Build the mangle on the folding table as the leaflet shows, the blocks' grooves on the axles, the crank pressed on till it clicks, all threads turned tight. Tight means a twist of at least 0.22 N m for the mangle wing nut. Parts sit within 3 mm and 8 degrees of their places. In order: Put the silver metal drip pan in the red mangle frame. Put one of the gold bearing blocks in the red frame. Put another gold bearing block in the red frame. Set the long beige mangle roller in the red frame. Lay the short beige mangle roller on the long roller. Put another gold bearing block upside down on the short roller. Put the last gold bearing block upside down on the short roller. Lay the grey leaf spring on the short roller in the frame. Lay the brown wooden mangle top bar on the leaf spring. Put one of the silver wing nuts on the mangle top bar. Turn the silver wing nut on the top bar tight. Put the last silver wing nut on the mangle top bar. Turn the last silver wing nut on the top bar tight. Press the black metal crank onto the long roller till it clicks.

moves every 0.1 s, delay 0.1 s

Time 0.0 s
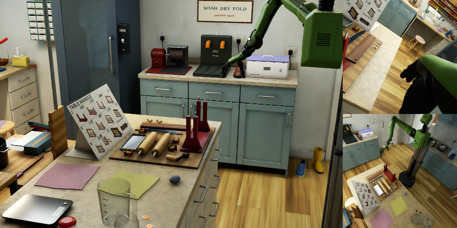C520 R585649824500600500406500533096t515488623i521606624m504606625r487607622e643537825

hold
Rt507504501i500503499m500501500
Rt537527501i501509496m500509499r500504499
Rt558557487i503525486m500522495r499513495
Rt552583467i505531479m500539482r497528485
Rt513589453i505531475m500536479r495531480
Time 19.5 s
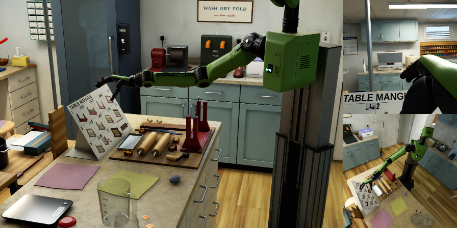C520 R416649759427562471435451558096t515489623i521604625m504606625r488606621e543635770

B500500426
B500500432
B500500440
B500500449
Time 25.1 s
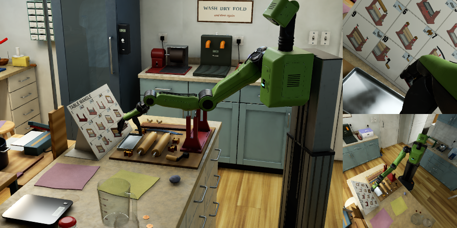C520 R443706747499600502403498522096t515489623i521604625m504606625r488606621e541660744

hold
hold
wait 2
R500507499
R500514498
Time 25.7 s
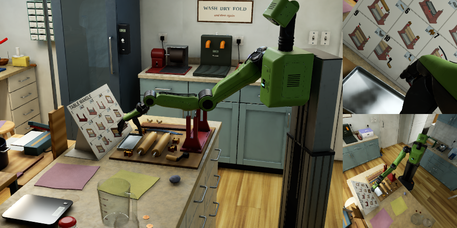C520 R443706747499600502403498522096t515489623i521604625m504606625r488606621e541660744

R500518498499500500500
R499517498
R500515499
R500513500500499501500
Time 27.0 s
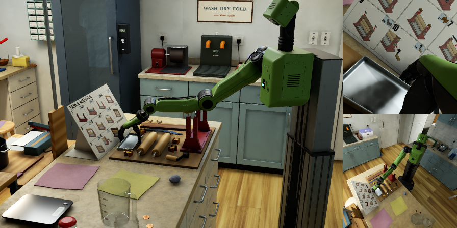C520 R442716747499600501402498522082t515497624i521594625m504595625r488594621e540660743

Rt500507501i500497501m500499500r500499500
Rt500517501i500492501m500498500r500498501
Rt500526500i500485500m500496500r500497501
Rt500526500i500486500m500493500
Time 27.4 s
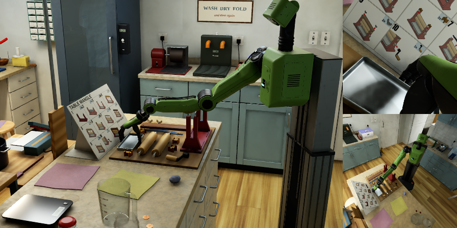C520 R442716747499600501402498522080t515498624i521593625m504594625r488593622e540660743

hold
Rr500497500
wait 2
R500490499
R501481499
R504477500502499501500
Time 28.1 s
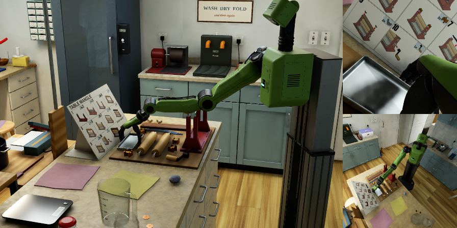C520 R442713746498600501402498522079t515499624i521593625m504593625r488593622e541660743

R510477499503498500500
R515474496503498499500
R520471492502498498500
R526471488502497497500
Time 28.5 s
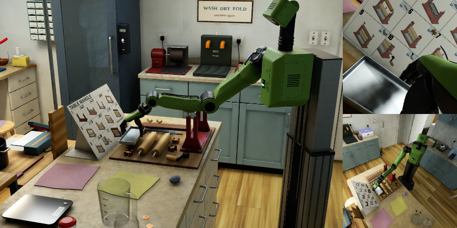C520 R447703746499600505402498519079t515499624i521593625m504593625r488593622e545665744

R530472485502496495500
R529475484502495495500
R526478483501495497500
R519484484500496499500
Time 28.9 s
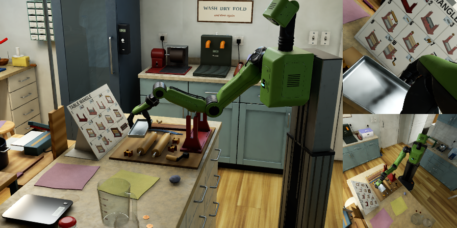C520 R459692740503600508401502514079t515499624i521593625m504593625r488593622e550670744

R512490486500496501500
R505495491
hold
R500499499t499524500r501496500
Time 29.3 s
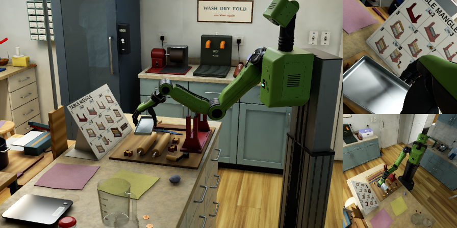C520 R463688736502600508400501509079t515499624i521593625m504593625r488593622e552671742

R500499499500500500500
B500500499
B500500490
B500500474
R501500502 B500500457
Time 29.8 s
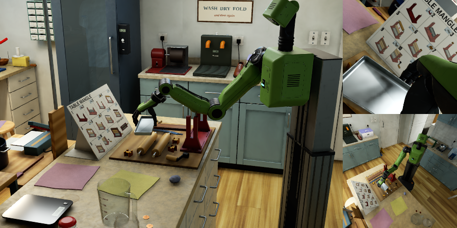C520 R464688738502600508401501511079t515499624i521593625m504593625r488593621e553671745

B500500443
B500500435
B500500433
R500499500 B500500437
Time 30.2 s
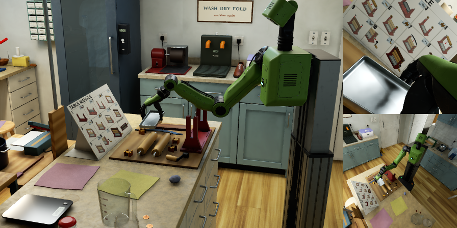C520 R474688766503600507404501528079t515499624i521593625m504593625r488593621e564672758

B500500446
R500499500 B500500460
R500499499 B500500477
R499499498
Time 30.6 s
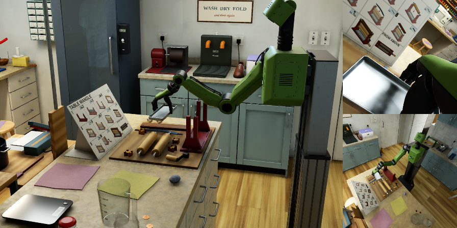C520 R486688788504600507409501541079t515499624i521593625m504593625r488593621e572672766

R499499498
hold
hold
hold
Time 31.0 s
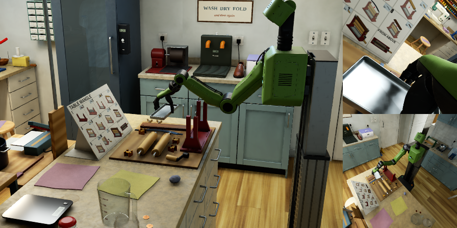C520 R486688788504600507409501541079t515499624i521593625m504593625r488593621e572671766

R509505494501498500500
R517511486501496500500
R524516475501494501500
R527516469502491504500
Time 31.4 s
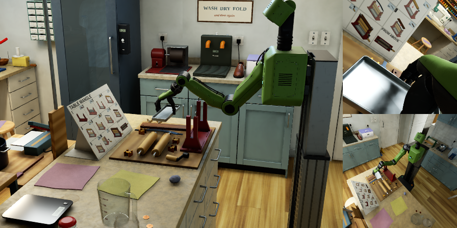C520 R491691785504600508407501538079t515499624i521593625m504593625r488593621e578677763

R526512470504489507500
R521505474506488510500
R517498478507488510500
R516494478508487508500
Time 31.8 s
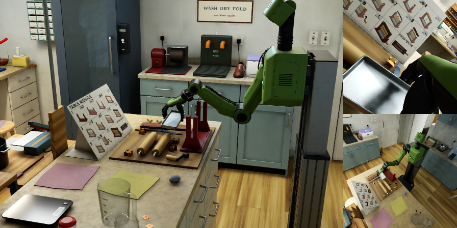C520 R500695773490599514403487522079t515499624i521593625m504593625r488593621e594686756

R518493475508486505500
R522496473507487502500
R530505475501493498500
R536514478494500494500
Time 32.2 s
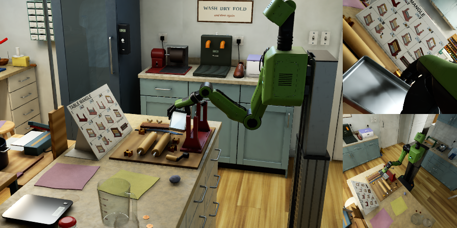C520 R508693764481596522402480502079t515499624i521593625m504593625r488593621e604690748

R536520485490506492500
R532520490489509492500
R526517494490510493500
R521514496491510495500
